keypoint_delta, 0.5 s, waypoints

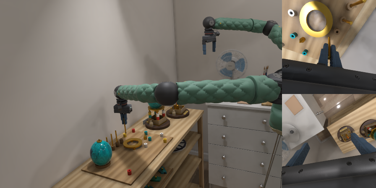R 484 315 1913, 0 100 0, -74 0 -67, 110. L -172 667 1545, 0 100 0, -95 0 32, 7. Base. Camera 1644, -3 30 95, 100 9 0

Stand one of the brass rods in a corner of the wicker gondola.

R500500500 L669441579508500497495500501 B500500500
